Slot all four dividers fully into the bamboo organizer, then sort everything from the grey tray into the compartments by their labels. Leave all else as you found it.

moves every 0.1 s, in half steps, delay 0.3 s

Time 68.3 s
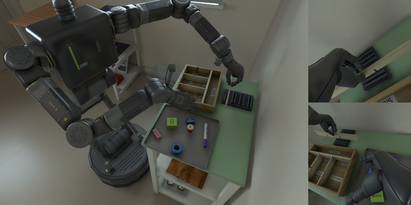C549 R523654388504570571592526469096t515488623i521606624m504606625r487607622l472604602e429639332 L592668425500600500409500540000t515461625i521446624m503446625r490460566l479460559e524592494

L492496502
L482494507
L467490515
L449488522498500502500
L433488527498498502500
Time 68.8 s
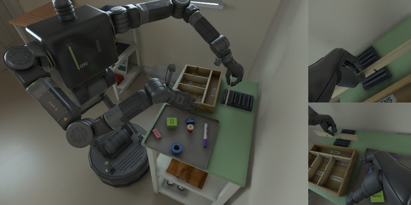C549 R523654389504570571592526469096t515488623i521606624m504606625r487607622l472604602e429639332 L591668426500600500408500540000t515461625i521446624m503446625r490460566l479460559e524592494

L418488532498498502500
L410488536498498502500
L408492538498498504500
L410498538498498504500
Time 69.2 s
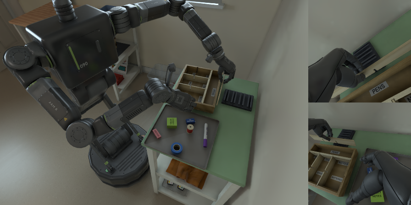C549 R523654389504570571592526469096t515488623i521606624m504606625r487607622l472604602e428639332 L580666430499600499408500540000t515461625i521446624m503446625r490460566l479460559e519593503

L408502536498500504500
L414506534498500502500
L420508532498498502500
L435510525
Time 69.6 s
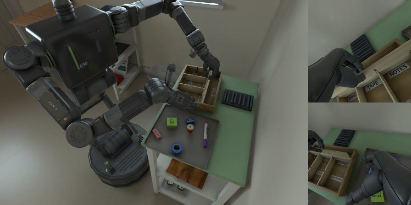C549 R523654389504570571592526469096t515488623i521606624m504606625r487607622l472604602e429639332 L559666439498600497408499538000t515461625i521446624m503446625r490460566l479460559e505595519

L451512518498500502500e465506524
L471512511e477506515
L488508503500500502500e490506504
L496502500
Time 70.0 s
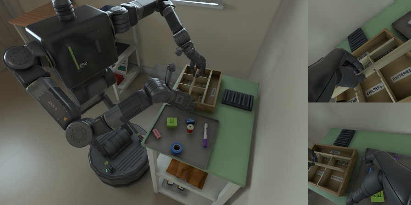C549 R523653389504570571592526469096t515488623i521606624m504606625r487607622l472604602e429639332 L546668444497600496407499538000t515461625i521446624m503446625r490460566l479460559e498595525

hold
hold
L498498498
hold
